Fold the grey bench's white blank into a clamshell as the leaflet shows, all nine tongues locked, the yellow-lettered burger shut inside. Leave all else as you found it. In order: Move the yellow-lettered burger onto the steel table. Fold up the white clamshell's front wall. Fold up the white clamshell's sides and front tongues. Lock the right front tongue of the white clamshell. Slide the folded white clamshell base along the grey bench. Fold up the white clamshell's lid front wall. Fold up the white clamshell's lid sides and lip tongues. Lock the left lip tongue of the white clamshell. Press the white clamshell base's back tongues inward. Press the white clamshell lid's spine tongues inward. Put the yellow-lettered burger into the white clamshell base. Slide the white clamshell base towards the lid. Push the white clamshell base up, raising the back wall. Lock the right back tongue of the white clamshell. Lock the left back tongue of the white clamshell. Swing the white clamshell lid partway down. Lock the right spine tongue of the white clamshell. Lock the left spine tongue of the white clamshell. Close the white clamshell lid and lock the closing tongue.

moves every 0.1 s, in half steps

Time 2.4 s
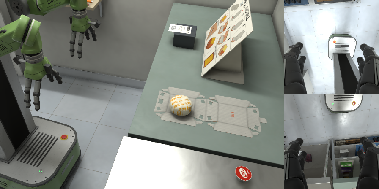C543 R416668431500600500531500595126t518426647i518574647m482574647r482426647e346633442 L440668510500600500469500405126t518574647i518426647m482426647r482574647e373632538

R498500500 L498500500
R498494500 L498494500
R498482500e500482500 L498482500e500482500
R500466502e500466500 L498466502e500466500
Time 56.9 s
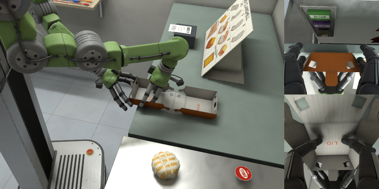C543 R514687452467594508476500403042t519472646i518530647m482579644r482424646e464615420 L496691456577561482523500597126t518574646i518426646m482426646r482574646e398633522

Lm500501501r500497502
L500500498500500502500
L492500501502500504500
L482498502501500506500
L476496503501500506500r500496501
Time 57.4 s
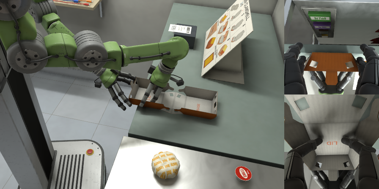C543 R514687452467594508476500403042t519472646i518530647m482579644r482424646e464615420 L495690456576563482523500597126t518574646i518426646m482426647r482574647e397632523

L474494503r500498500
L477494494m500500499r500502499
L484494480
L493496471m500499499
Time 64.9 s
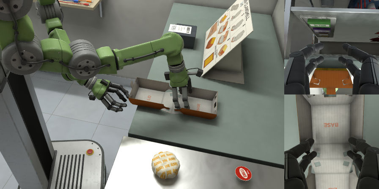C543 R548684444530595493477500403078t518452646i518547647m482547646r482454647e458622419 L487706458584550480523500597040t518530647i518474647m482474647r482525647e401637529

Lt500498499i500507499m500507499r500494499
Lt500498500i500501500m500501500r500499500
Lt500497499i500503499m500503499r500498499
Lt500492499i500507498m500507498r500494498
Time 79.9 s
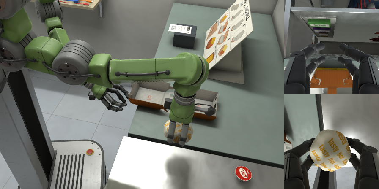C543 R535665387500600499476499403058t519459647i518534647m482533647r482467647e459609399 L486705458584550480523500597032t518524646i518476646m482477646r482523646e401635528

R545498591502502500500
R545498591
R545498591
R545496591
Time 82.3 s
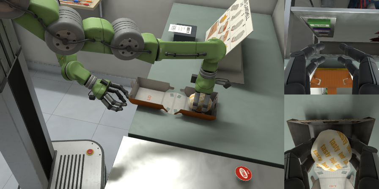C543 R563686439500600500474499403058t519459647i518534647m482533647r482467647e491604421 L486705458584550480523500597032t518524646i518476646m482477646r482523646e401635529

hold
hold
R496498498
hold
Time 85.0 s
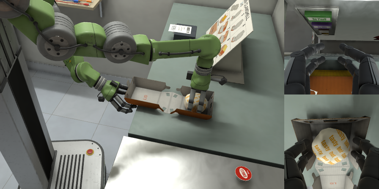C543 R558683440500600500474500403098t518443646i518557646m482557646r482444646e484607421 L497703454584550479524500597032t518524646i518476646m482477646r482523646e401637521

R477502504t501496500m500506500 L500470500
R482502502r500495499 L500462500
R486502503 L498454500
R486502503m500505499 L498448500
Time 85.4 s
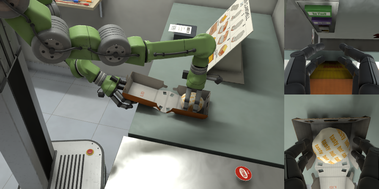C543 R555683441500600500474500403098t519443646i518558647m482557647r482443646e481609421 L497696454584550479524500597032t518524646i518476646m482477646r482523646e400635522

R484502502r500495500 L498448500
R479502504500498500500 L498450500
R476502503 L498452500
R474502503t500496500i500505499m500505499 L498454498500500500500
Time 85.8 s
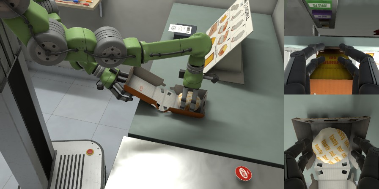C543 R552683442501600500475500403099t519443647i518557647m482557647r482443647e477611421 L497686455584550479524500597032t518524646i518476646m482477646r482523646e398631525

R469502505 L500456498
R469502507 L500462498502500502500
R467504507500498502500m500505498 L498470500
R467504507t500498499i500502499m500502499r500498499 L498482500
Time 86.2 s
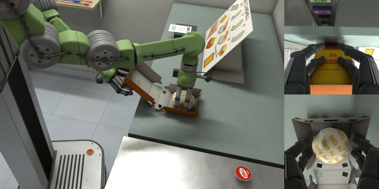C543 R546683443501600500475500403099t519443647i518557647m482557647r482443647e472614420 L497678454584551480524500597032t518524646i518476646m482477646r482523646e397629525

R467502505t500504500i500494500m500494500r500506500 L500492500500500502500
R467502505t500506500i500492500m500492501r500508500
R469502505t500505501i500494501m500494501r500507501 L500500498500500502500
R471498507t500497500i500504500m500504500r500496500 L500502498502500504500
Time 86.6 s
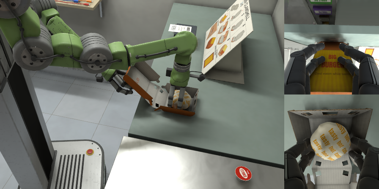C543 R540683444500600500476500403088t519447647i518551647m482551647r482449647e467616420 L497677454583552479524500597032t518524646i518476646m482477646r482523646e397629525

R469500507500498500500 L502504498
R476498503 L500506498
hold
L498500500500500502500
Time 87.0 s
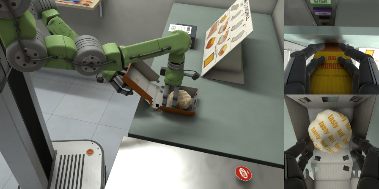C543 R535683445500600500477500403097t519443647i518556647m482556647r482443647e462618419 L498678454582554480524500597032t518524646i518476646m482477646r482523646e397629524

hold
hold
R498500500
Rm500502500
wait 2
R498502500
Rm500502499
hold
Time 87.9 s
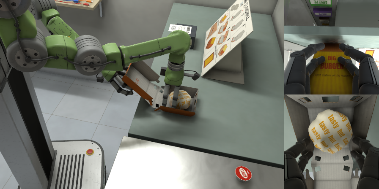C543 R535683445500600500477500403097t519444647i518556647m482556647r482444647e463618419 L498678454581554480524500597032t518524646i518476646m482477646r482524646e397629524

Rt499498499
R498496498m500503499
R500472498
R510448497
R543450490m500500501
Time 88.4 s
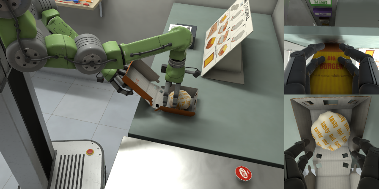C543 R536680445500600500477500403098t518442646i518557647m482558646r482443647e463616419 L498678454581554480524500597032t518524646i518476646m482477646r482524646e397629524

R572470481t501501501m500499501
R578488480
R564496485
R533498491m500499500
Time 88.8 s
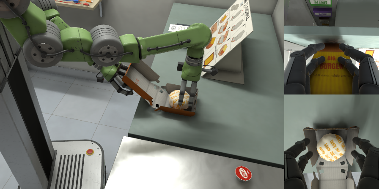C543 R549675442499600500477499403098t519443647i518557647m482558647r482443647e477609421 L498678454581554480524500597032t518524646i518476646m482477646r482524646e397629524

hold
R496498498
hold
hold
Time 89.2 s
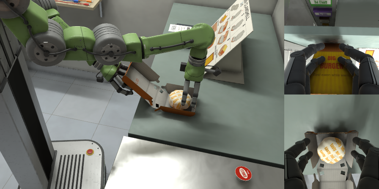C543 R552674441500600500477500403098t519443647i518557647m482557647r482443647e478608420 L498678454582554480524500597032t518524646i518476646m482477646r482524646e397629524

hold
hold
hold
R498498498
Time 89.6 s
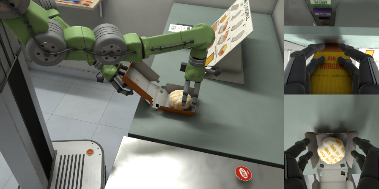C543 R552674441500600500477500403098t519443647i518557647m482557647r482443647e478608420 L498678454581554480524500597032t518524646i518476646m482477646r482524646e397629524

hold
hold
R498500500
hold
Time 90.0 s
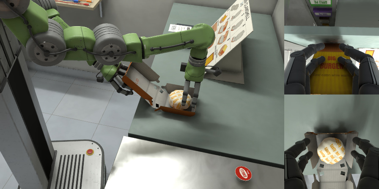C543 R552675441500600500477500403098t519443647i518557647m482557647r482443647e478608420 L498678454581554480524500597032t518524646i518476646m482477646r482524646e397629524

Rt500506500i500493500m500502501r500497501
Rm500510498r500489498
Ri500494500m500515496r500485496
Rm500515496r500485496
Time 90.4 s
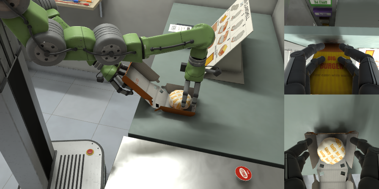C543 R552675441500600500477500403086t519449647i518550647m482568645r482432645e478608420 L498678454581554480524500597032t518524646i518476646m482477646r482524646e397629524

Rm500511497r500489497
Rm500507498r500492498
Rm500506499r500493498
Rm500505499r500493498
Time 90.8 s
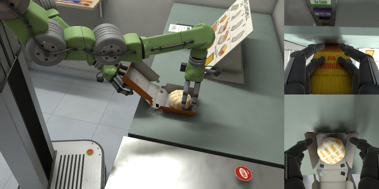C543 R552675441500600500477500403085t519449647i518550647m482579642r482421642e478608420 L498678454581554480524500597032t518524646i518476646m482477646r482524646e397629524

Rt500501500m500505499r500494498
Rt500502500m500506498r500494498
Rm500506498r500494498
Rt500502500m500506498r500494498
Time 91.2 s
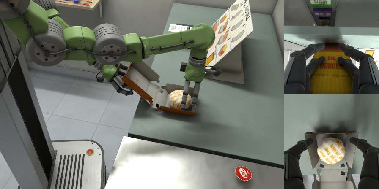C543 R552675441500600500477500403083t519451647i518550647m482586640r482412639e478608420 L498678454581554480524500597032t518524646i518476646m482477646r482524646e397629524

Rt500502499m500505497r500494497
Rm500506497r500493496
Rm500505497
R496496500t500501500m500504498
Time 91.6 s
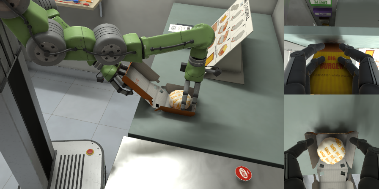C543 R552674441500600500477500403081t519453646i518550647m482592637r482405635e478608420 L498678454581554480524500597032t518524646i518476646m482477646r482524646e397629524

Rt500501500m500503498
hold
Rm500502499
hold
R502498498
R517498494
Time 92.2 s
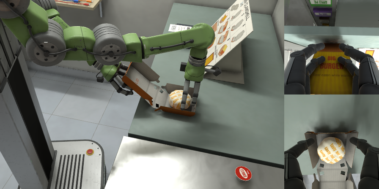C543 R552674441500600500477500403080t519453646i518550647m482596635r482404635e478608420 L498678454581554480524500597032t518524646i518476646m482477646r482524646e397629524

R531498491
R537500490
R533508491
R519522494 L498496498
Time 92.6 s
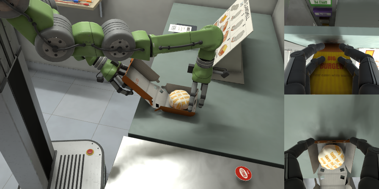C543 R560675439500600500477499403080t519453646i518550647m482596635r482404635e485604421 L498678454581554480524500597032t518524646i518476646m482477646r482524646e397629524

R502536498
R492542499 L496494500
R486540501 L496494500
R481526504 L498494500
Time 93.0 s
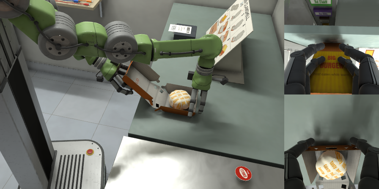C543 R559683439500600500477500403080t519453646i518550647m482596635r482404635e486607421 L498677454581554480524500597032t518524646i518476646m482477646r482524646e397628524

R475510505
R473500505
R471498505t500501499
R469498507t500502498 L498500498
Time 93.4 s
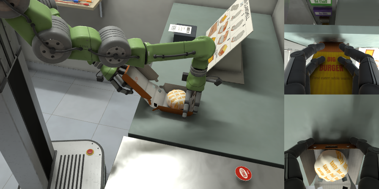C543 R554685440500600500477500403080t519454646i518550647m482596635r482404635e480611421 L498677454581554480524500597032t518524646i518476646m482477646r482524646e397628524

R467498507 L498502498
R467498505 L498504498
R469498505t500500501i500499500 L500506500
R467498507t499501501 L498508500502498500500
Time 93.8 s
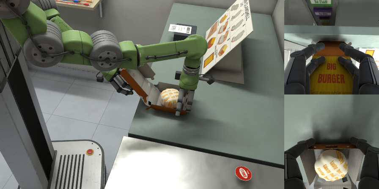C543 R548685442500600500477500403078t519455644i518550647m482596635r482404635e474614420 L498678454581554480524500597032t518524646i518476646m482477646r482524646e397629524

R465498508t499502501 L498510500502498504500
R463498508t499503499 L496514500501500506500
R463498506t500504498 L498516500501500508500
R465498506t501502498 L496518498503500510500
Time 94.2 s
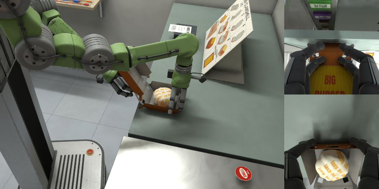C543 R541684444500600500477500403075t518458644i518549647m482596635r482404635e467617420 L498681454579558481523500597032t518524646i518476646m482477646r482524646e398629523

R469498507t501501498 L498516498503500508500
R473498505t501498499 L498516500501500508500
R477498504t500496502 L498514500501500506500
R479498504t500495503 L498510500502500504500
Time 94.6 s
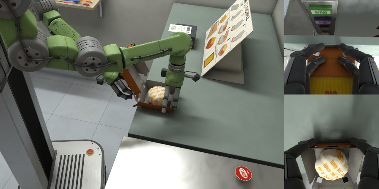C543 R536684445500600500477500403075t519458643i518549647m482596635r482404635e463619419 L497684454576563482523500597032t518524646i518476646m482477646r482524646e399629521

R484498502t499495504i500500499 L498510500502500504500
R486500503t499496503i500501499 L500508500m500499500
R490500501t498499501 L502504498
Rt499504498i500503500 L502502498m500499501
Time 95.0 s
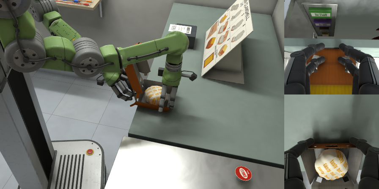C543 R533684446500600500477500403080t518452647i518549646m482596635r482404635e461620419 L498686454575564482523500597032t518524646i518476646m482476646r482523646e399630520

R498498500t500500498
Ri500502501
R498498500t500499499i500500501
Ri500498501
Ri500496501m500495503r500505503
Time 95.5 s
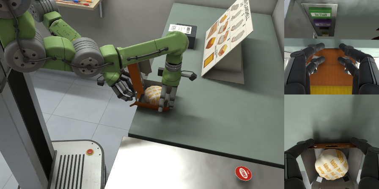C543 R533684446500600500477500403081t518454644i518551647m482596635r482404635e461620419 L498687454575564482523500597032t518524646i518476646m482476647r482524646e399630520

Rt500500499i500499500m500486509r500513508 Lm500500499
Rt500500499i500501500m500487508r500511507
Rm500486508r500514508
Ri500500499m500485507r500515507
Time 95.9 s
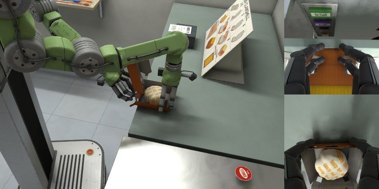C543 R533684446500600500477500403080t518454643i518550647m482582643r482417643e461620419 L498687454575564482523500597032t518524646i518476646m482476646r482524646e399630520

Ri500499499m500485507r500515507
Ri500498499m500485506r500515506
Ri500499500m500485506r500515506
Rm500485505r500515505 Lr500501500
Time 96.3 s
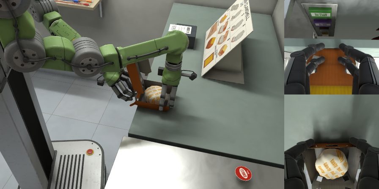C543 R533684446500600500477500403079t518454643i518548646m482577646r482424646e461620419 L498686454575564482523500597032t518524646i518476646m482476646r482524646e399630520

Ri500501500m500485505r500515505
Rm500485505r500515505
Rr500515505
hold
L498498502500498500500t500504500i500496500m500497500r500505500
L496492518500490500500t500509500i500491500m500491500r500512500
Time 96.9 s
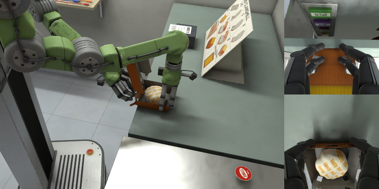C543 R533683446500600500477500403079t518454643i518549646m482576646r482426647e461620419 L498686454575564483523500597033t518525646i518475646m482475646r482525646e399630520

L496488536500480500500t500509500i500490500m500491500r500510500
L499490550500476500500i500493500r500506500
L504494557500482500500
L511506547500496500500
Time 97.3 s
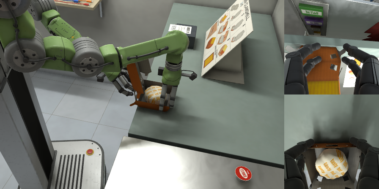C543 R533683446500600500477500403079t518454643i518549646m482576646r482426647e461620419 L498685464576564493509500600051t518534646i518466646m482467646r482534646e397628521

Re498500500 L513520533500508500500e471508491
L511526511500516498500
L509522495500516498500
L500514482502506500500
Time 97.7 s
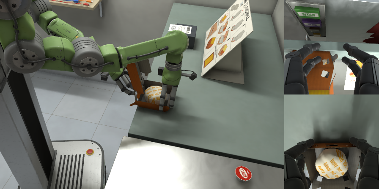C543 R533683446500600500477500403079t518454643i518549646m482575646r482426647e461619419 L501689468576564486518500598052t518534646i518466646m482466646r482534646e393630519

L493504475502494500500
L487496470500486500500
L487494472500482500500
L489494473500484500500
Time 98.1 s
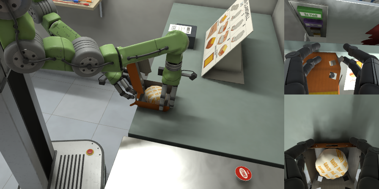C543 R533683446500600500477500403079t518454643i518549646m482576646r482426647e461619419 L499689463576564493510500599052t518534646i518466646m482466646r482534646e398632520

L489494475500490500500
L493494475500500500500
L496496477500510500500r500499500
L499496486500516500500
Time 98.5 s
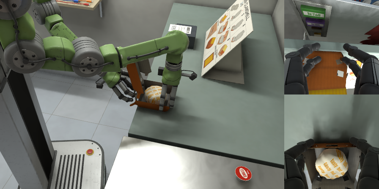C543 R533683446500600500477500403079t518454643i518549646m482575646r482426647e461619419 L498689458577564494509499600052t518534646i518466646m482466646r482535646e402632520

L503498494500520500500
L504500498500520500500
L502500500500518500500
L502498500r500499500
